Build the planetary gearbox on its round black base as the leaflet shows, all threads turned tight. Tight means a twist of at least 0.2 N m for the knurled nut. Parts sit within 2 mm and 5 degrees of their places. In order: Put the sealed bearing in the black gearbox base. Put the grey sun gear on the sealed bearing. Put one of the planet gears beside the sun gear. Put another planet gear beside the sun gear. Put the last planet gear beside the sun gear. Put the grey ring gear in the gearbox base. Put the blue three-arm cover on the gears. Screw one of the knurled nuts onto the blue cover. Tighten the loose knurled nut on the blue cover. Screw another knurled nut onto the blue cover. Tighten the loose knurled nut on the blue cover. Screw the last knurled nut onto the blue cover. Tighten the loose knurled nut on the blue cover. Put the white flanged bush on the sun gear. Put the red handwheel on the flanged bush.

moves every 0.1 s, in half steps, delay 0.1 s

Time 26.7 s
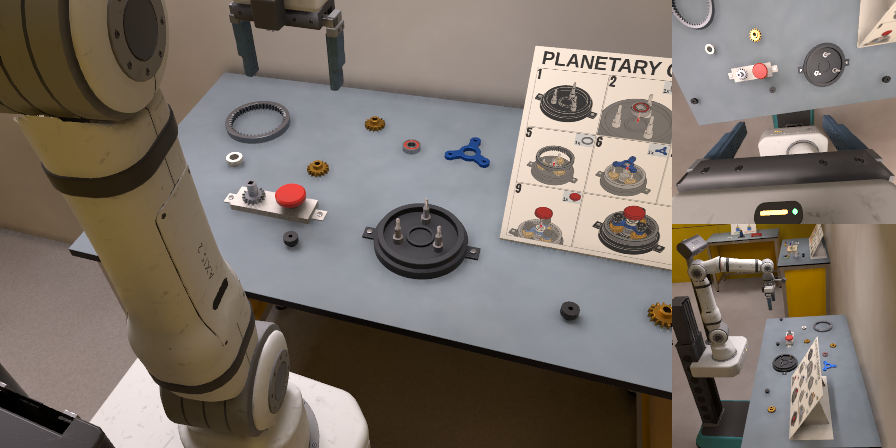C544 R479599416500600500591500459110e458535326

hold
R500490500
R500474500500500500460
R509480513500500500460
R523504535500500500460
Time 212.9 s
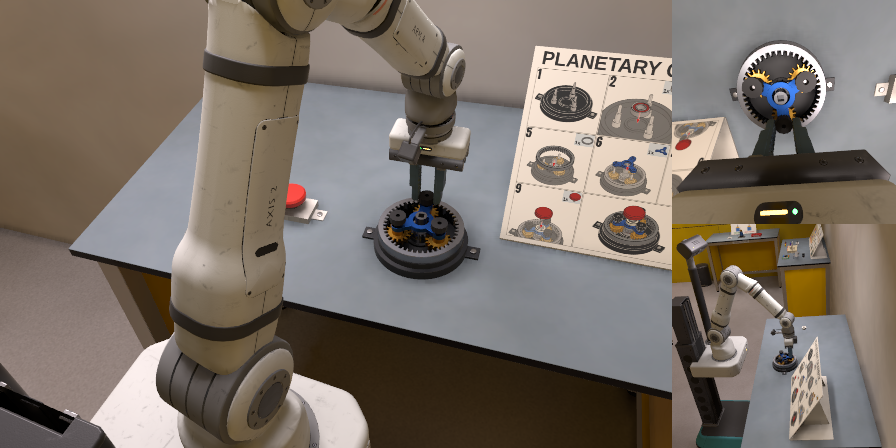C544 R525662425500600500407500537024e483543367

R499500498500500500510
R499500498500500500507
hold
hold
R501496502
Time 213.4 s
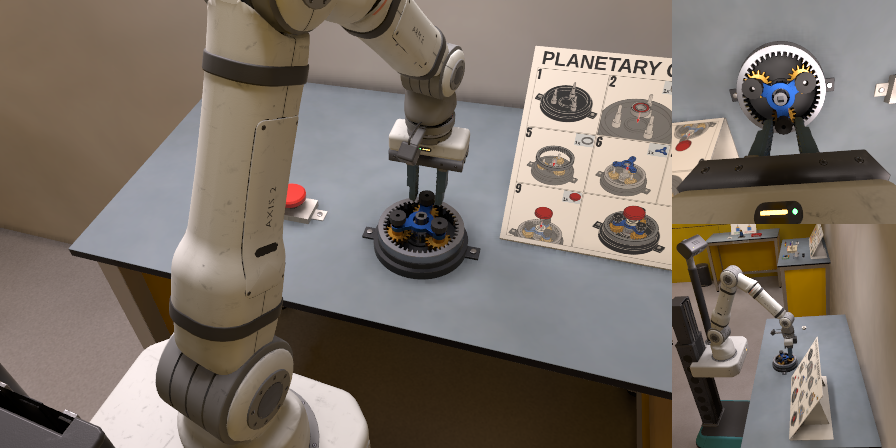C544 R525662425500600500407500537031e483543367

R498482501500498500500
R495470503500494500521
R477468513500482500500
R459476525500468500500
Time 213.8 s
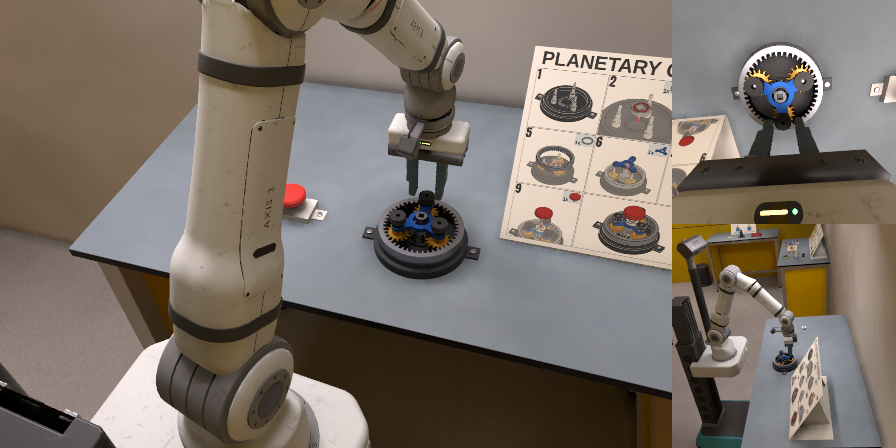C544 R524658425500600500406500535031e481542365

R446488531500462500500
R445496532500462500500
R445502532500464500500
R445504532500464500500
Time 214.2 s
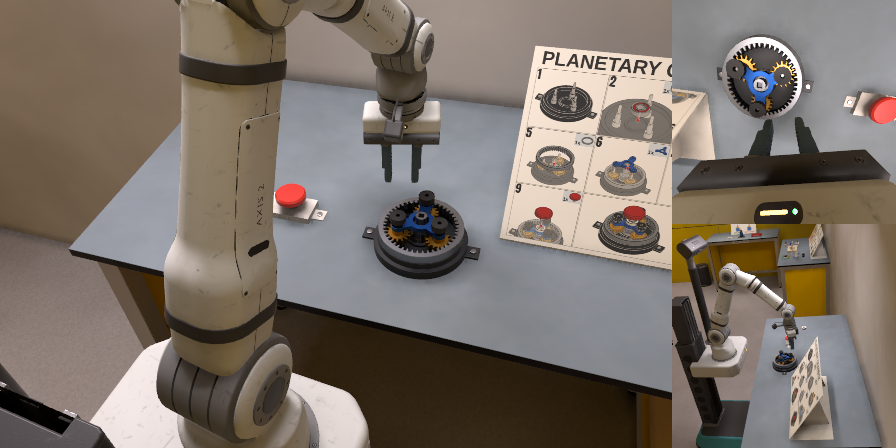C544 R514655431500600500400500509031e477542365

R445504532500462500500
R445506532501462502500
R445506532499462503500
R445506532500462500500
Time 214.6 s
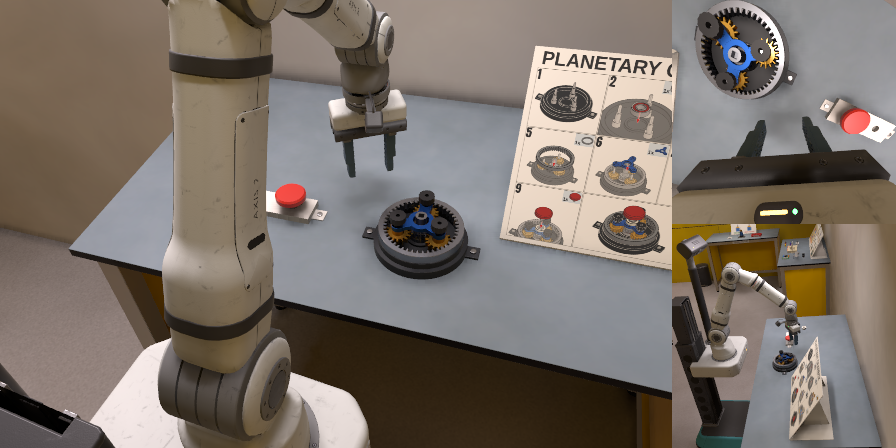C544 R502656439501600500402501481052e473542369

R445506532500464500500
R445506532501464502500
R445506532501462502500
R445506532500462500500
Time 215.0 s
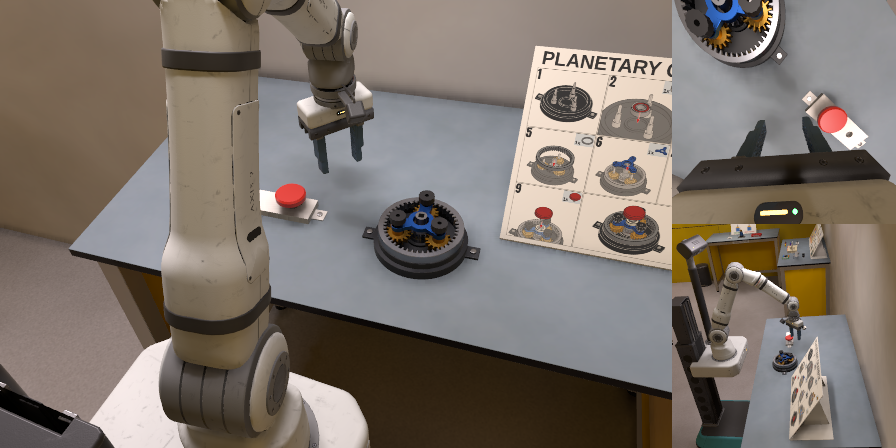C544 R489658446500600500411500454052e470544373

R445506532500464500500
R445508532501464502500
R445506532501462502500
R445506532500462500500
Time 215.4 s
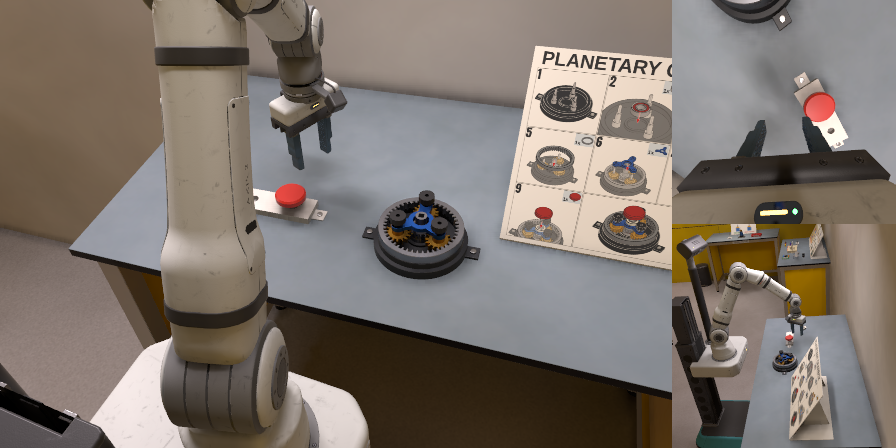C544 R477659453500600500428500431052e466546379

R444506531500464500500
R444506531500464500500
R445506532501462502500
R445506532501462502500
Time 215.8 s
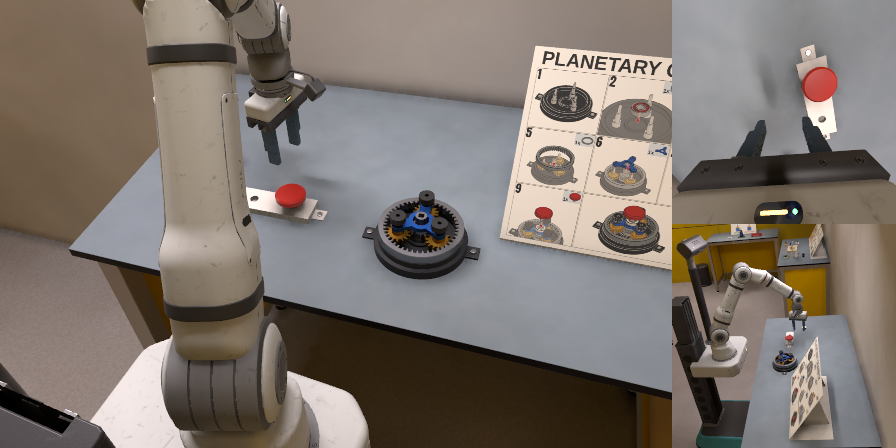C544 R465661460501600500451500413052e461549384

R445506532500462500500
R445506532500462500500
R445510532500464500500
R446510531500464500500
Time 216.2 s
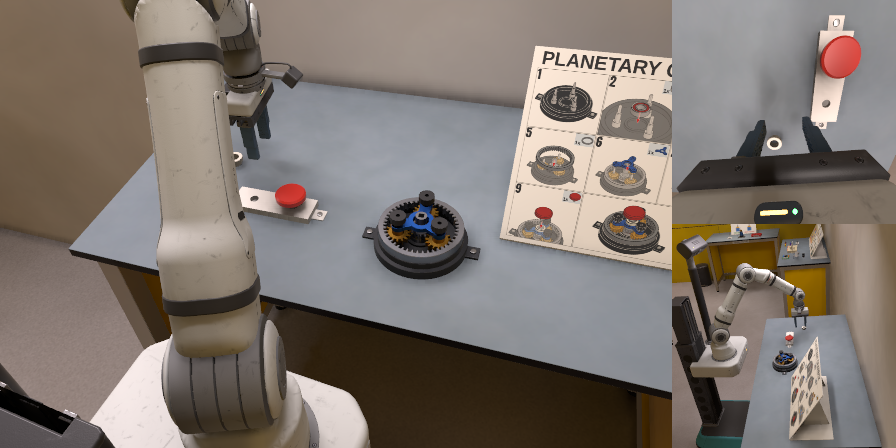C544 R453662468500600500478500402052e456552390

R446514531501462502500
R448518530501464502500
R456526525500472500500
R469534518500482500500
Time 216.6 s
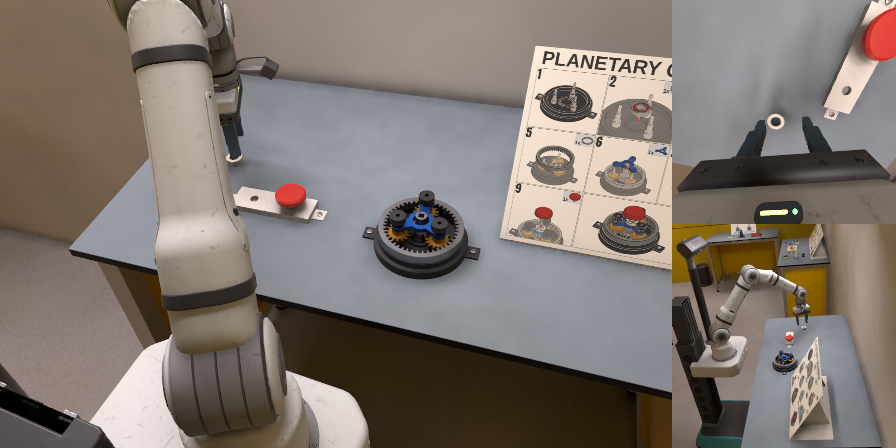C544 R441665475500600500506500400052e451557396

R483530511
R495522503501498502500
hold
R502502499500500500500
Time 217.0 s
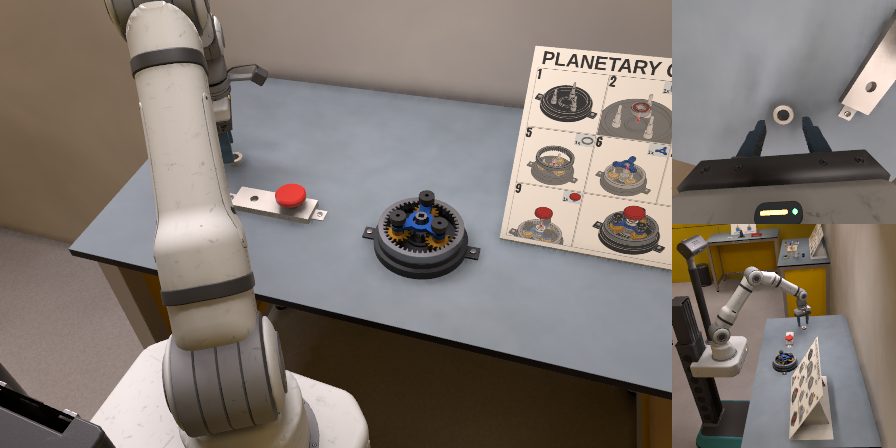C544 R437672477500600500514500401052e448561400

R502500499
hold
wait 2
R500510500
R500520500
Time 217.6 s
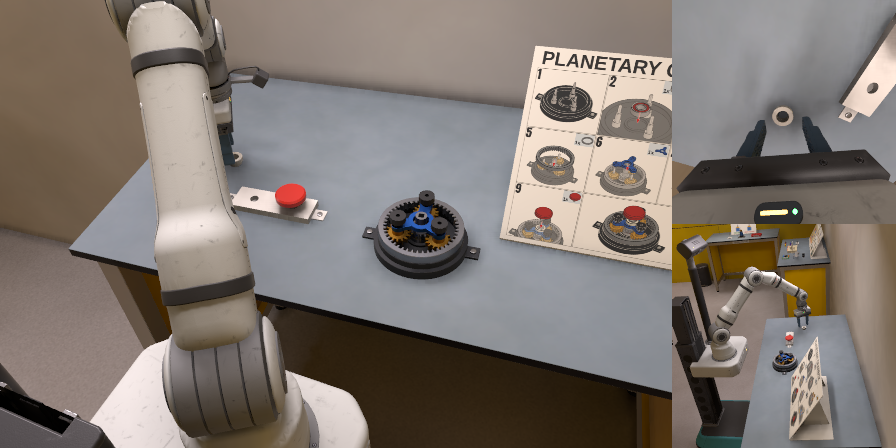C544 R437672477500600500514500401052e448562401

R501520502
R501514502
hold
hold
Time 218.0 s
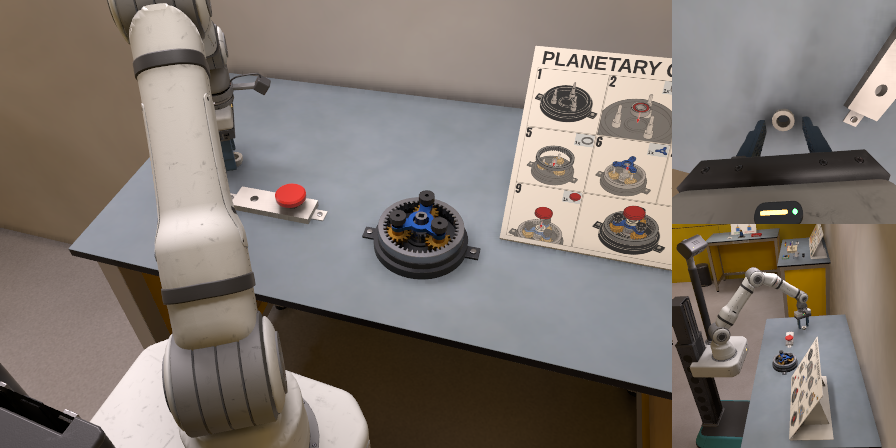C544 R437676478500600500514500401052e448563402

R500500500500500500468
hold
hold
hold
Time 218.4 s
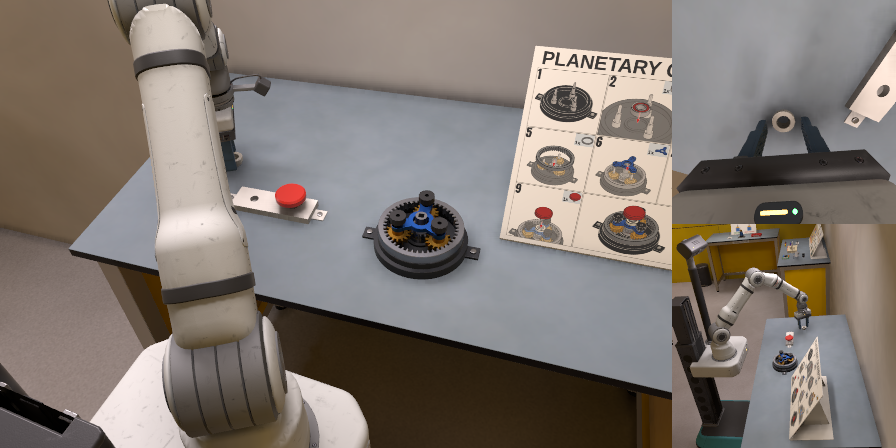C544 R437676478500600500514500401044e448563402

hold
hold
hold
hold
R503482498
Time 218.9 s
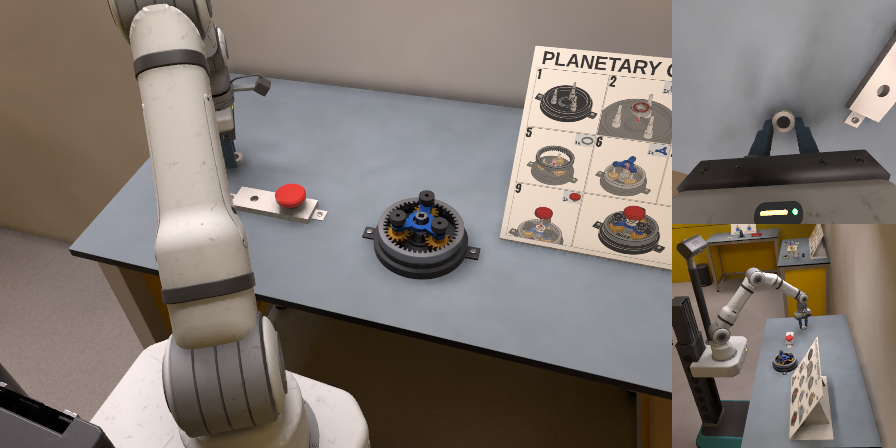C544 R437676478500600500514500401031e448563402

R507466493
R529460478
R550462464
R569468449501498497500
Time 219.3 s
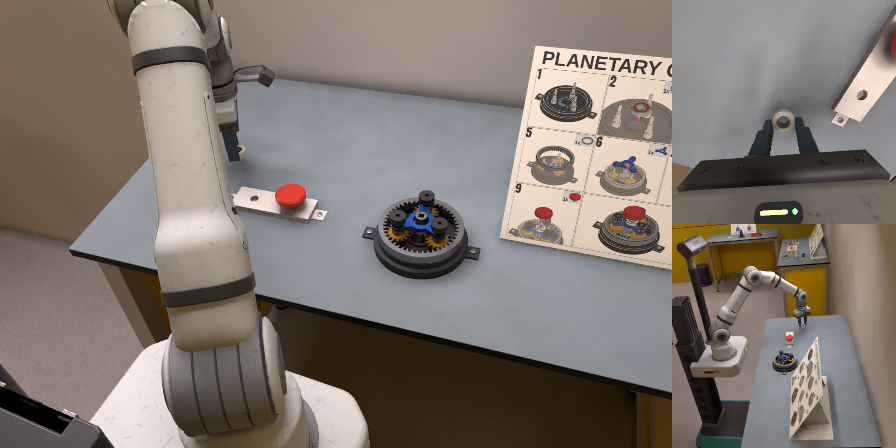C544 R441670474500600500514500401031e450560399

R578474440500498493500
R581478438500498493500
R582480440500498493500
R582480440500500493500
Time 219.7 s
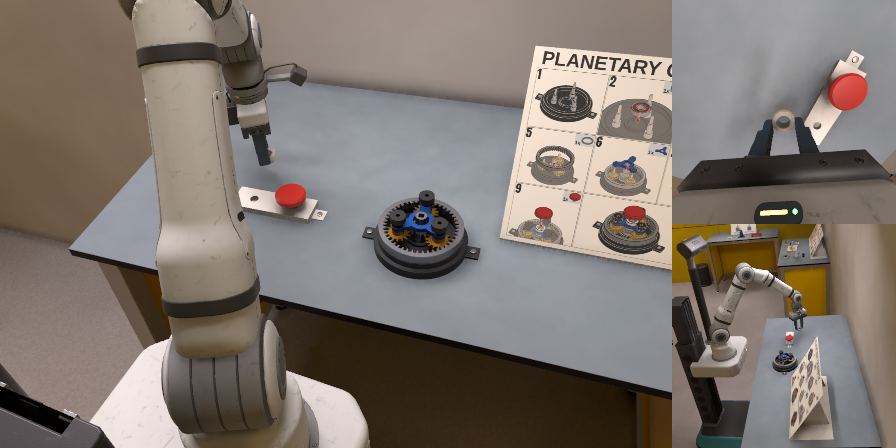C544 R458664461503600501516500401031e457551388

R583480437500500493500
R583482437500498493500
R582482440500498493500
R582482440502500492500
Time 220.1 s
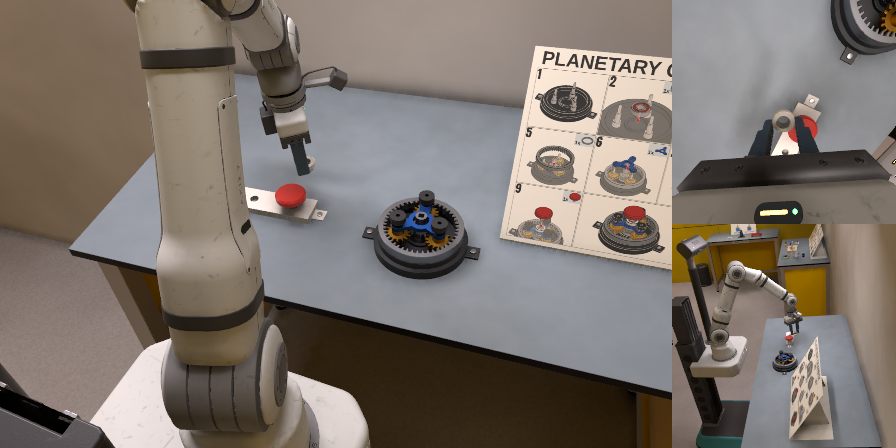C544 R476660448508600502517500401031e463544376

R583482437502500492500
R583480437499498491500
R582480440499498491500
R582482440500500493500
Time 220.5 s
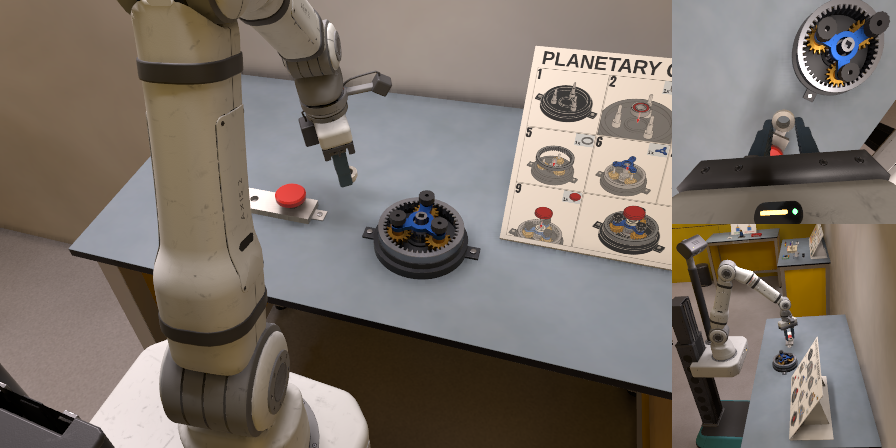C544 R494656434514599503518500402031e467540364

R584484438500500493500
R582488440502498492500
R577496446502498492500
R559510458500500493500
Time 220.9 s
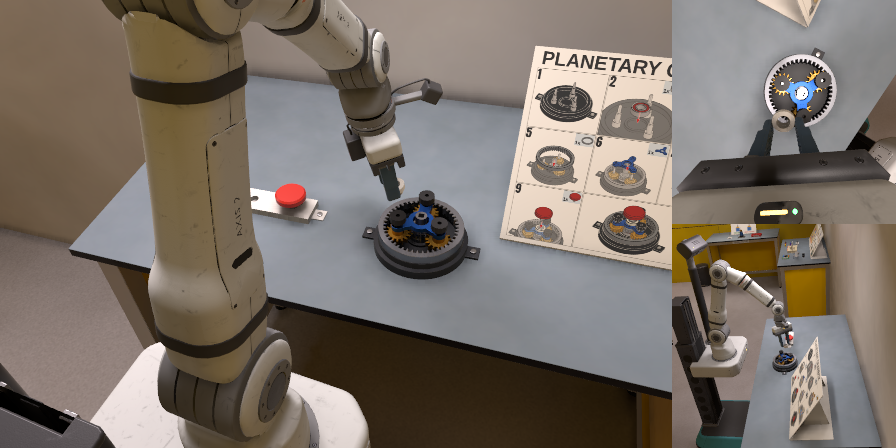C544 R512653421518598504519501402031e469537354

R537524473500500493500
R518526488
R505520497
R500512500
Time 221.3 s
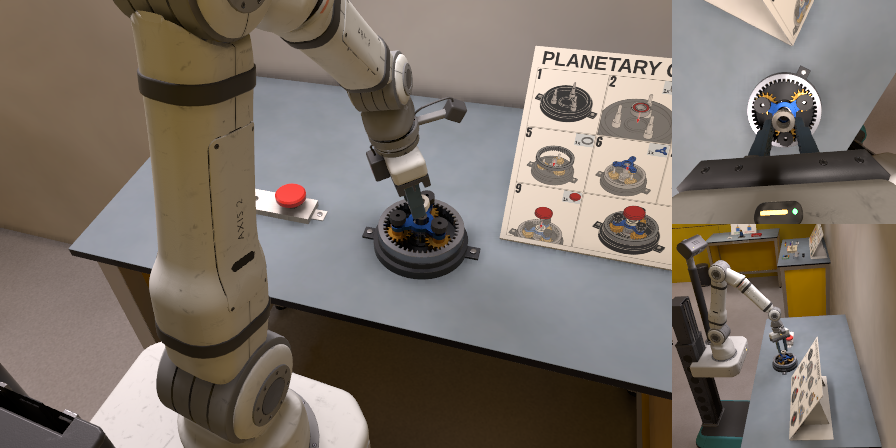C544 R519657415522597504519500402031e471537353

hold
hold
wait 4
R497502499
R497504499
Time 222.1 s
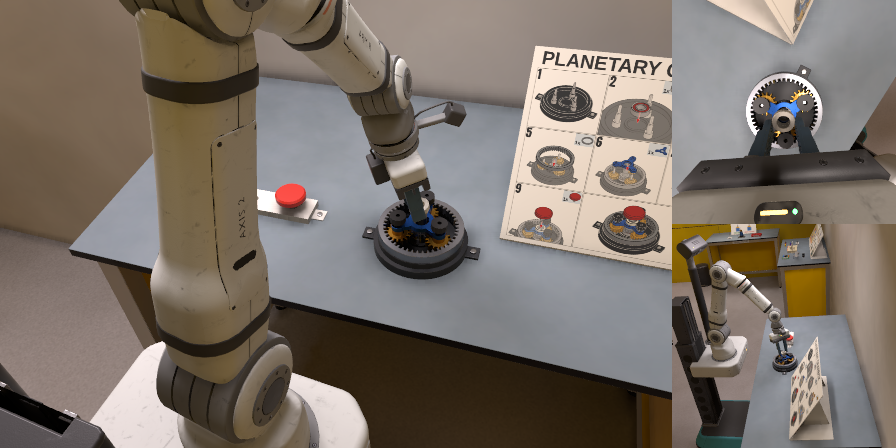C544 R519659415522597504519500402031e472538354

R498508501
R500508500
R503504501
R506502501
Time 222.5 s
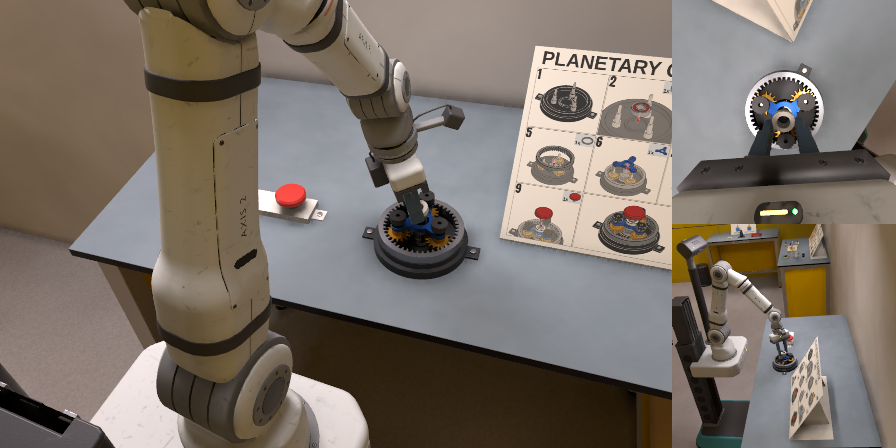C544 R519660415522597504519500402031e472538355

R508502502
R507502500
R504502499
hold
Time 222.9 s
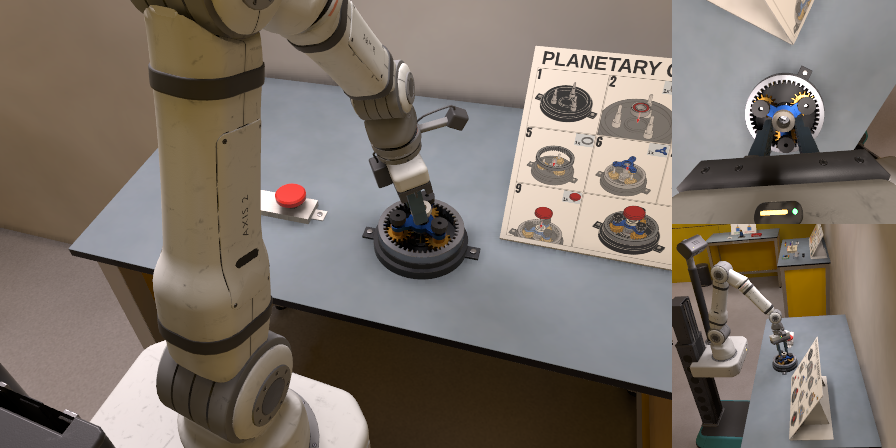C544 R520661416522598504519500402031e473538356

R500504500499500506500
R497506499498500511500
R497504499
hold
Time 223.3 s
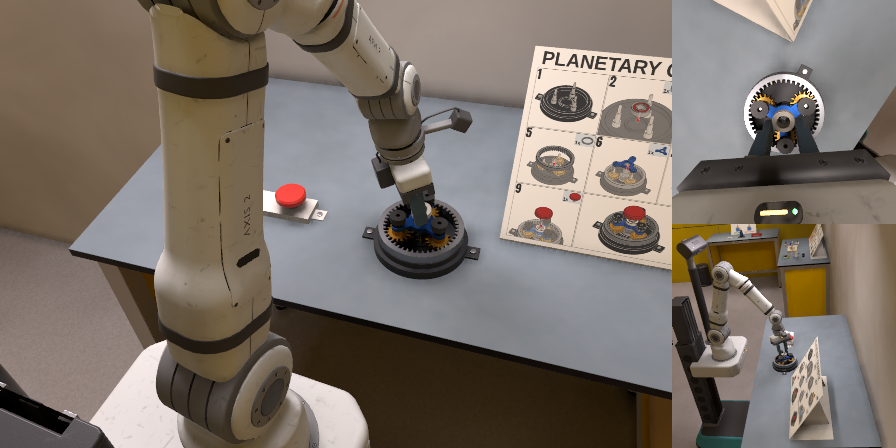C544 R520661415518598503519500402031e474539357

hold
hold
R501502502499498506500
R501504502498498508500
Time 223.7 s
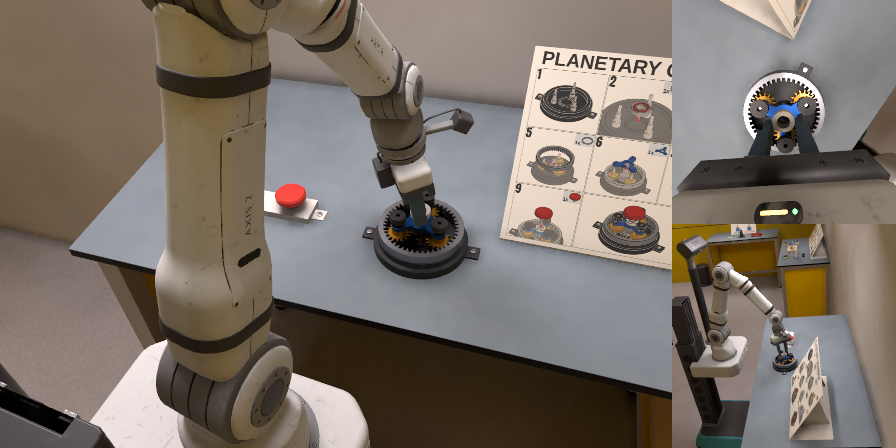C544 R520662415517599503519500402031e474539357

R503506501499500506500
hold
R498506501
hold
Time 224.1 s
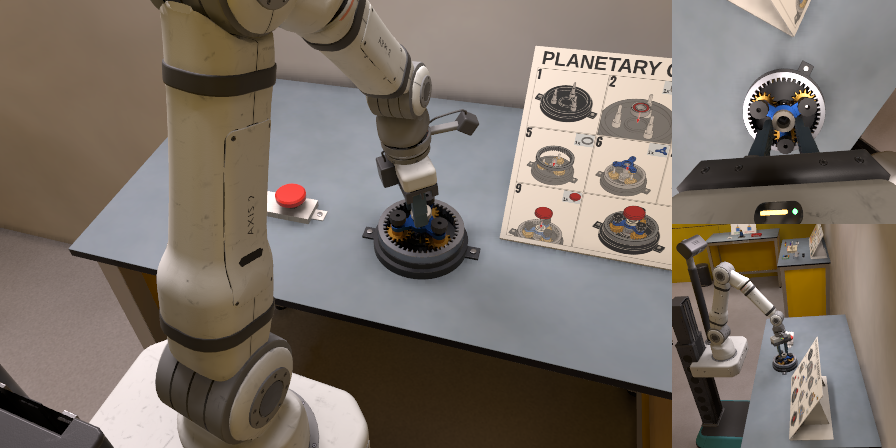C544 R520662416513599503519500402031e475539358

R498506501
hold
R499504498499500503500
R498504497
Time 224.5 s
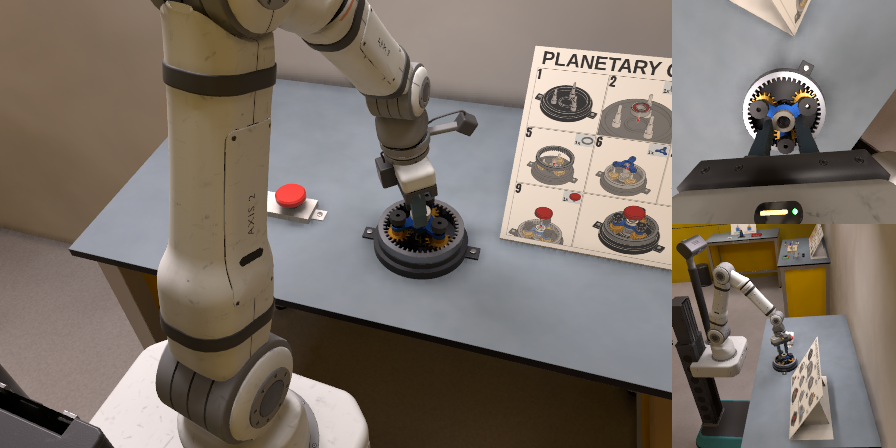C544 R520662416513599503519500402031e475539358

R498504497499500503500
R498502497499500506500
R497502499498500508500
R497502502498500508500
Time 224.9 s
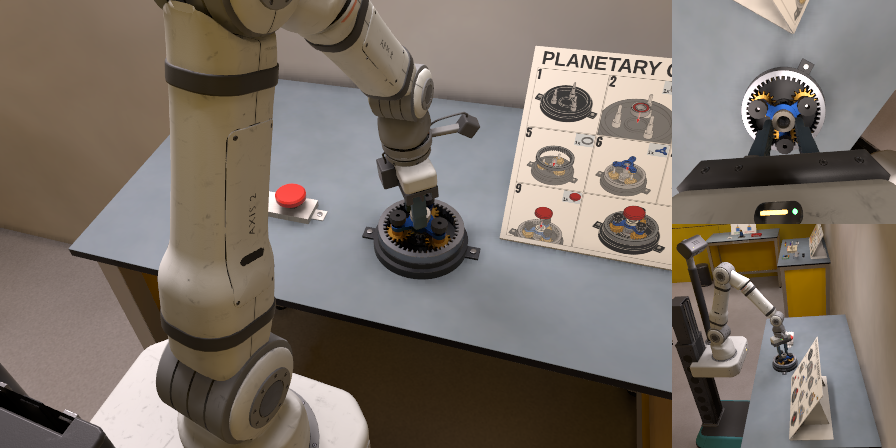C544 R520663415510599502519500402031e476539358

R499502503498500508500
R501502502498500508500
R501502502499500506500
R500500500499500503500
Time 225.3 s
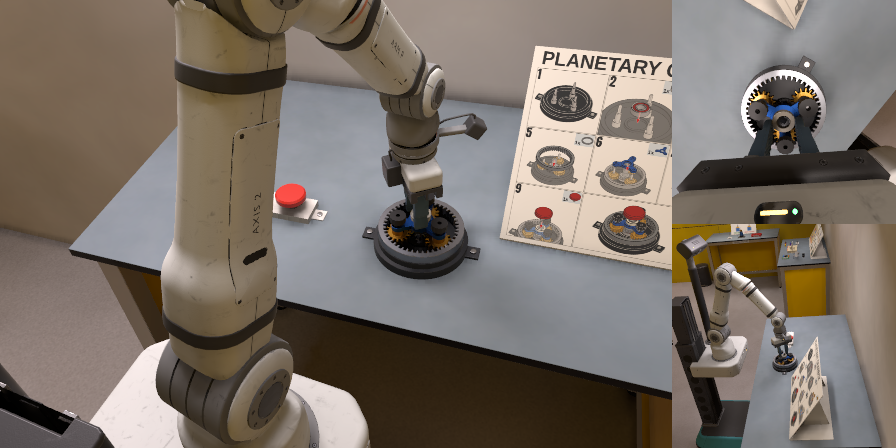C544 R520663415504600501519500402031e478540360

R498500501
hold
hold
R500504500499500503500
R501508502499500506500
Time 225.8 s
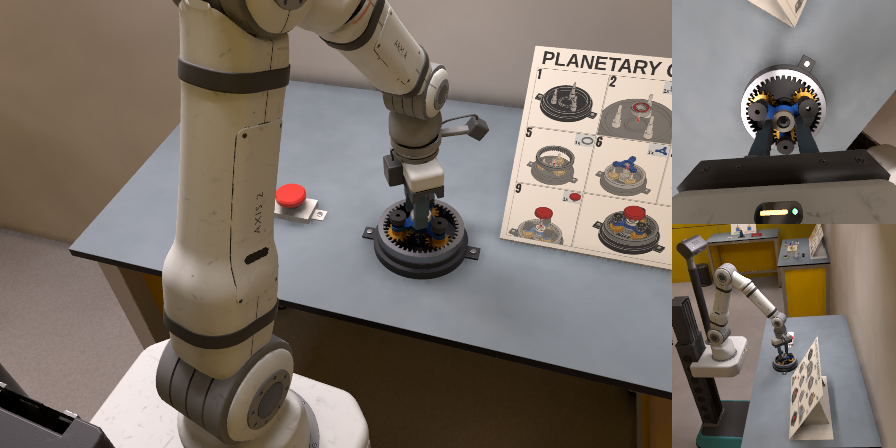C544 R520663415503600500519500402031e478540360

R501506502499500506500
hold
hold
R500500500500500500510
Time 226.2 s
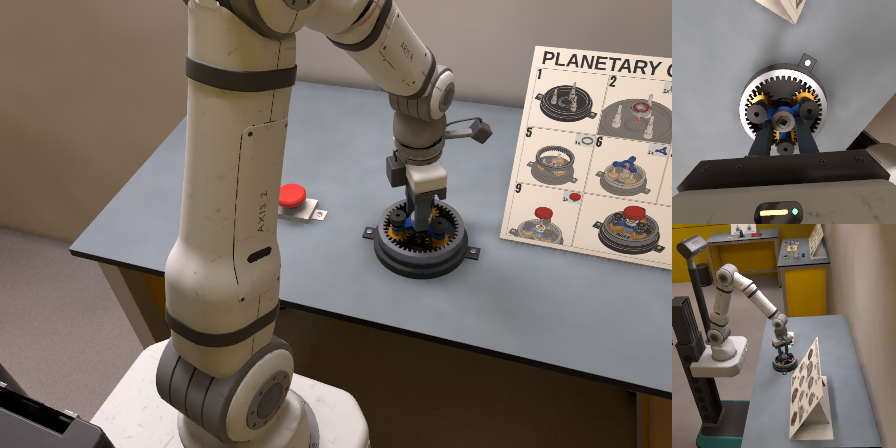C544 R520664416500600500519500402031e480541362

R500500500500500500505
hold
R500500500
R500498500
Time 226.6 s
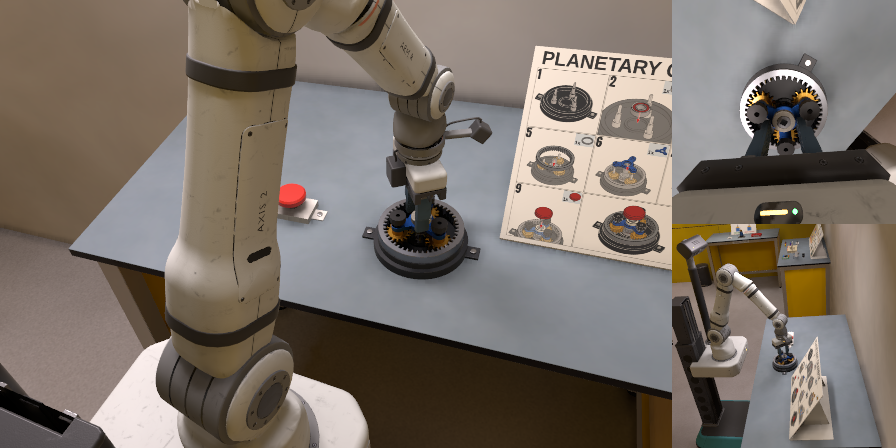C544 R520664416500600500519500402036e480541362

R500486500
R498470501500500500540
R491458508
R479458519
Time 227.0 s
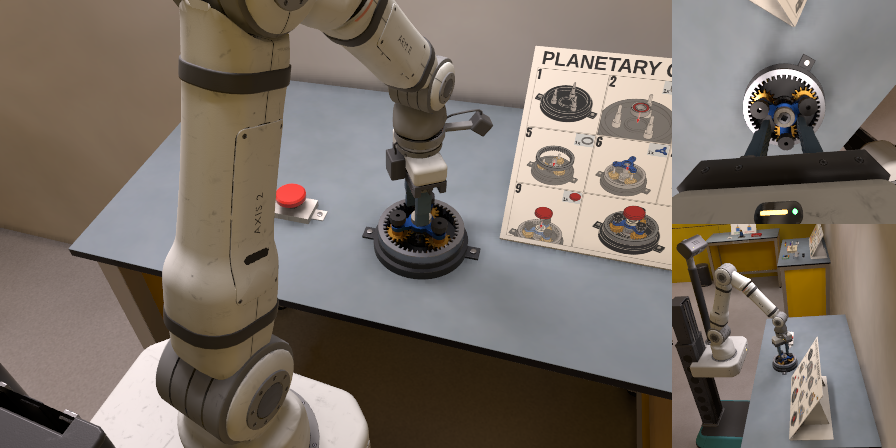C544 R520660416500600500519500402042e479540360

R458470541
R437486557
R425500565
R420504561
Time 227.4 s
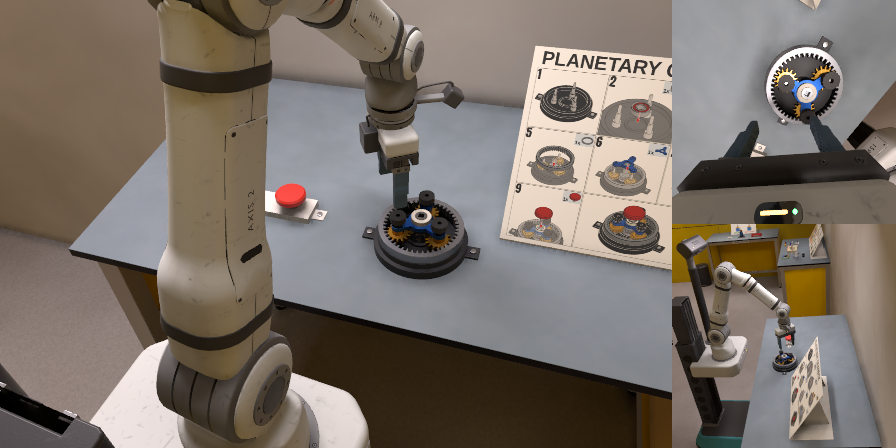C544 R509655426500600499519499402076e474539360

R417506552
R411506543
R406506532
R403508524
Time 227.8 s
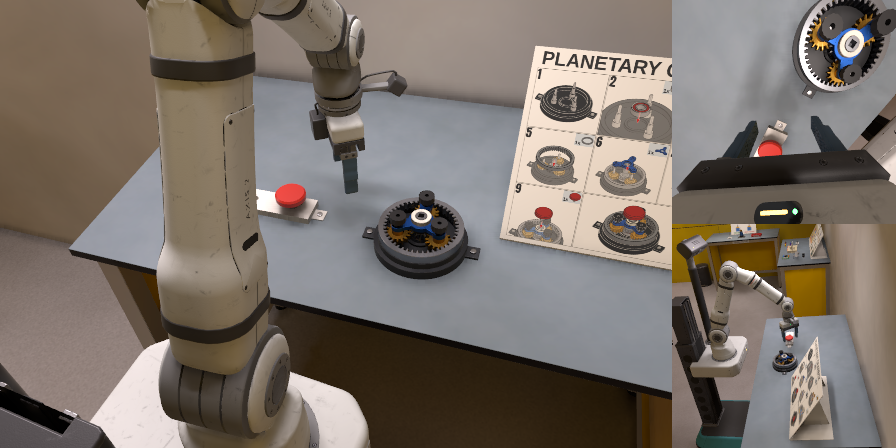C544 R490656437500600499519499402076e470541366

R407514517
R417520513
R440528507
R466536504
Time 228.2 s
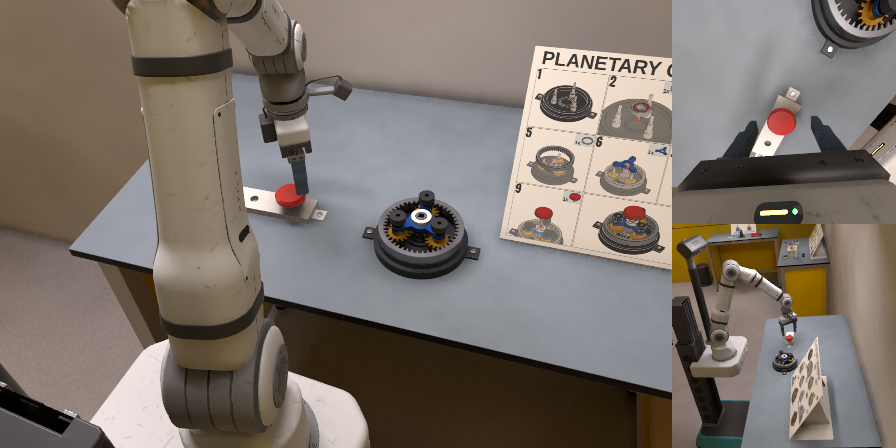C544 R471659440501600499519499402076e463541369

R487532502
R496520501
R500508500
R502502499
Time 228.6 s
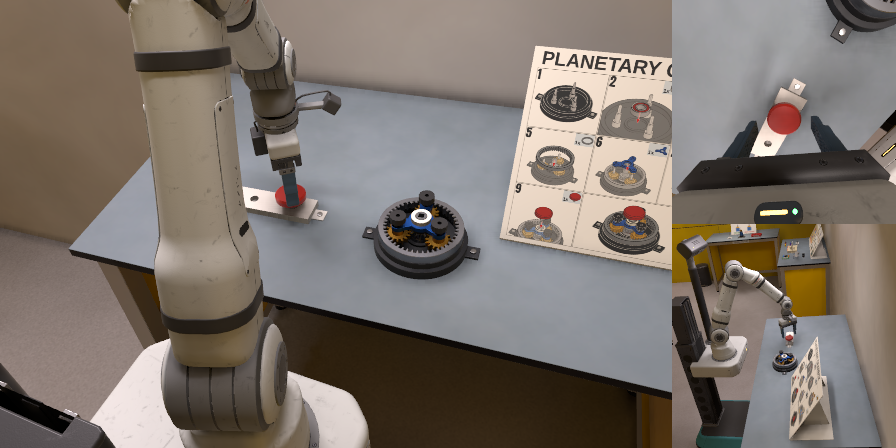C544 R468665441500600500519500402076e462543373

hold
hold
hold
R500512500
R500524500
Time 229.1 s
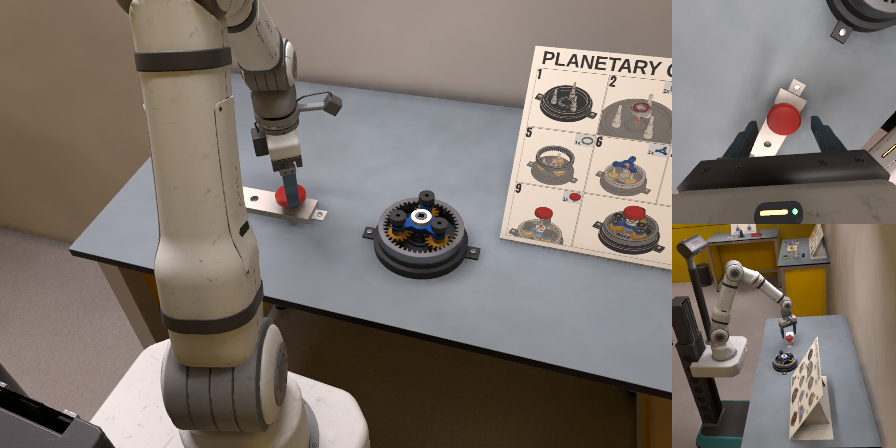C544 R468665441500600500519500402076e462543373

R500526500
R502518499
R502508499
R500502500
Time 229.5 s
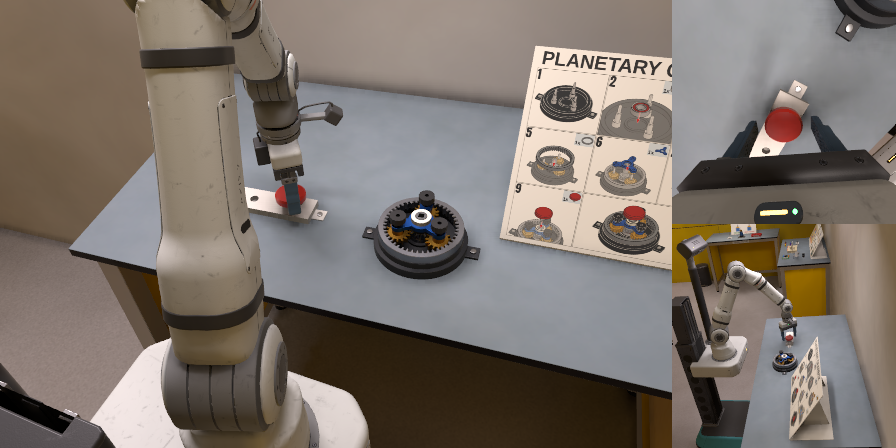C544 R469670441500600499519499402076e463545376

hold
R500500500500500500466
R500500500
hold
hold
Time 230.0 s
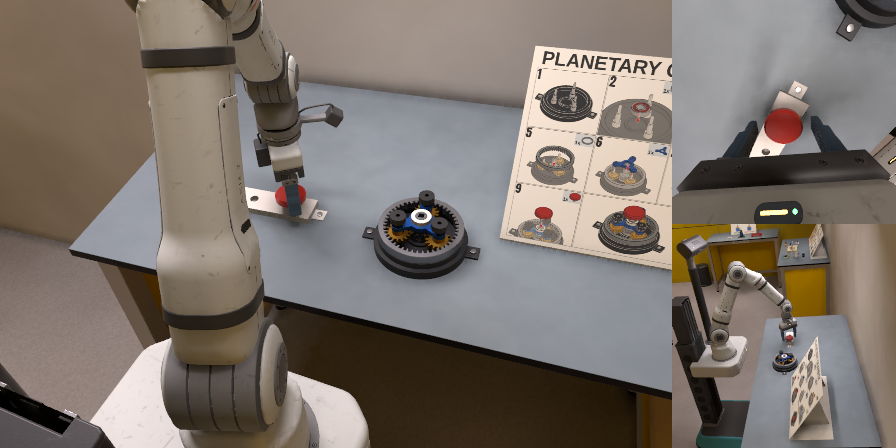C544 R469671441500600500519500402073e463545377

hold
hold
hold
hold
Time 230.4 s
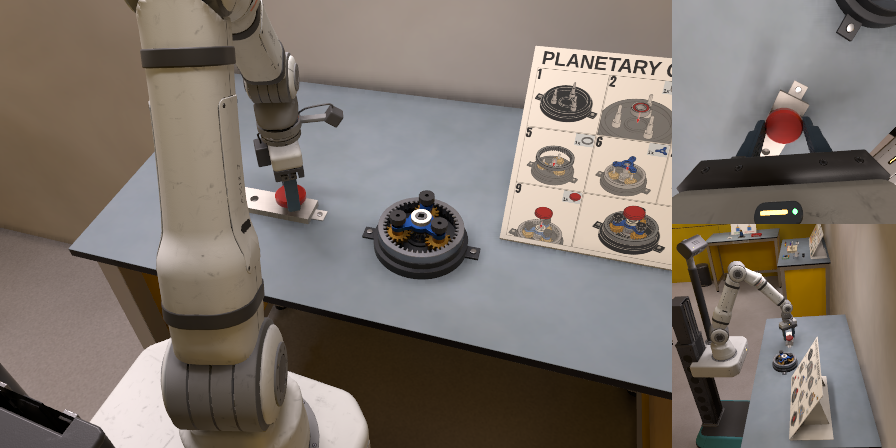C544 R469671441500600500519500402052e463545377

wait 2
R500484500
R502468499
R513456498
R531452496
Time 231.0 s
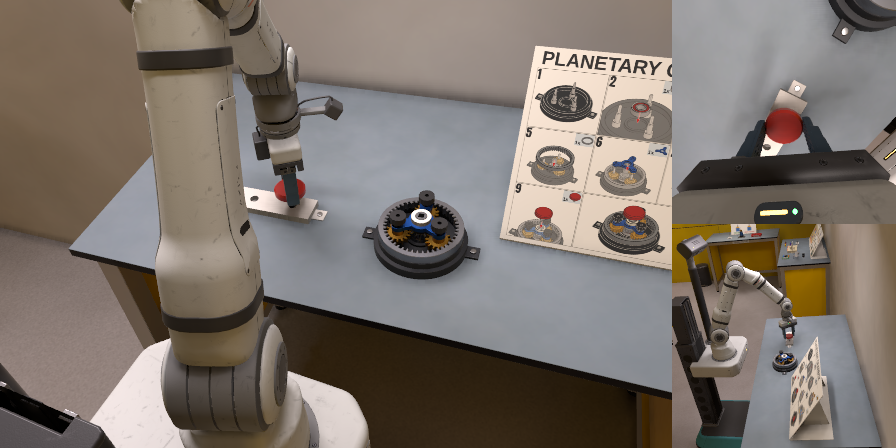C544 R469666441500600500519500402052e463544374

R559454491500502500500
R582462486
R594468482500502500500
R596474478
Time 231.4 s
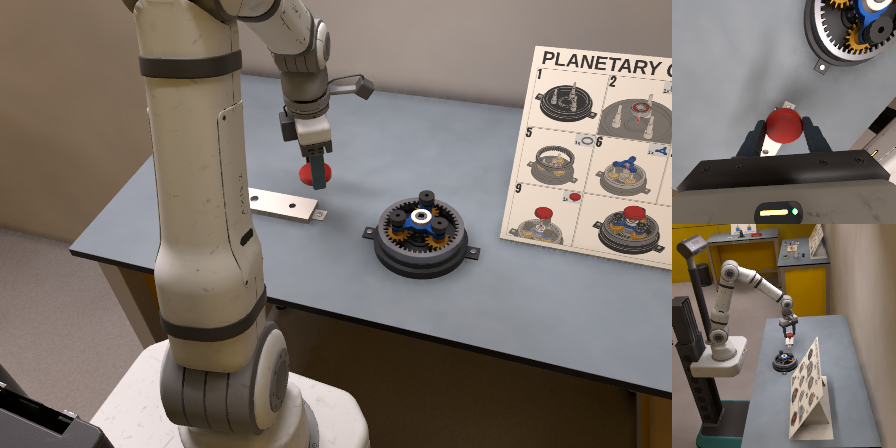C544 R483657438499600500518500402052e466541367

R592474469
R590474458
R586474449499502498500
R581476445
